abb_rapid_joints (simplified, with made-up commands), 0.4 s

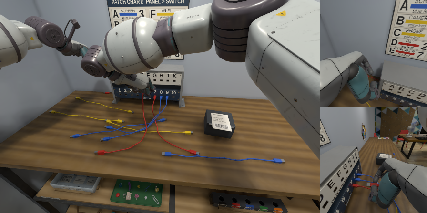R joints 147 2 -116 77 -91 110 7, 837 21 157, 49 -18 -85, -35 -94 0, 2, tips 25 41 133, 27 71 136, 9 56 79. L joints 143 49 -102 81 -94 46 -112, 978 256 252, 19 -53 -83, -94 -34 -1, 14, tips 24 -34 133, 26 -82 135, 9 -54 93. Torso joints 292. Base. Head -5 34. Camera 263 -8 460, 83 -7 -56, -9 -100 0
T_ROB_R: MoveAbsJ [146.7,2.3,-116.0,77.3,-91.3,109.6,6.6], v10, fine, tool0;
T_ROB_R: g_MoveTo 2.0;
T_ROB_R: Set_thumb [24.8,41.0,133.1];
T_ROB_R: Set_index [27.2,70.9,135.7];
T_ROB_R: Set_middle [8.7,55.9,78.7];
T_ROB_L: MoveAbsJ [142.9,48.7,-101.9,80.8,-94.1,46.0,-111.7], v10, fine, tool0;
T_ROB_L: g_MoveTo 14.0;
T_ROB_L: Set_thumb [23.8,-34.0,133.1];
T_ROB_L: Set_index [25.8,-82.4,135.4];
T_ROB_L: Set_middle [8.9,-54.5,93.1];
Set_torso [291.7];
Set_base [0.0,0.0,0.0];
Set_head [-4.9,33.9];

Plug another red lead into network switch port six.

T_ROB_R: MoveAbsJ [140.2,0.2,-119.3,68.9,-96.0,104.8,3.5], v300, fine, tool0;
T_ROB_R: g_MoveTo 0.0;
T_ROB_R: Set_thumb [26.0,50.6,129.1];
T_ROB_R: Set_index [28.6,62.4,131.7];
T_ROB_R: Set_middle [8.7,55.3,79.0];
T_ROB_L: MoveAbsJ [142.9,48.7,-101.9,80.8,-94.0,46.1,-111.8], v10, fine, tool0;
T_ROB_L: Set_thumb [23.8,-33.8,133.1];
T_ROB_L: Set_index [25.0,-81.9,134.7];
T_ROB_L: Set_middle [8.9,-54.5,92.3];
Set_base [0.1,-0.1,0.0];
